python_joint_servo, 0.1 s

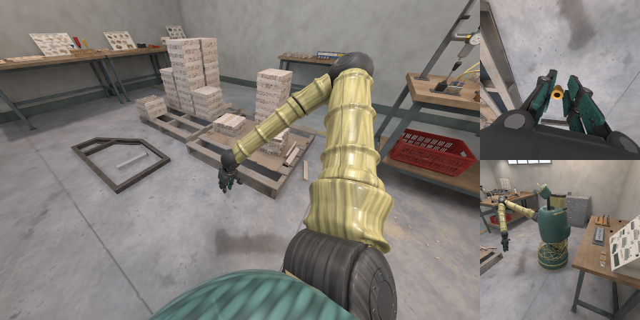R joints 138 56 13 129 -108 -42 69, 584 -369 462, 25 1 -97, 0 100 1, 22. Torso joints 258. Base. Camera 114 -57 1116, 57 -51 -64, -66 -75 0
arm.servo_j([2.412, 0.978, 0.225, 2.259, -1.886, -0.727, 1.198])
arm.gripper.move(0.022)
torso.move(0.258)
base.move(0.000, 0.000, 0.000)

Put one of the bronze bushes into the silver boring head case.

arm.servo_j([2.403, 0.977, 0.229, 2.256, -1.893, -0.725, 1.203])
arm.gripper.move(0.000)
torso.move(0.280)
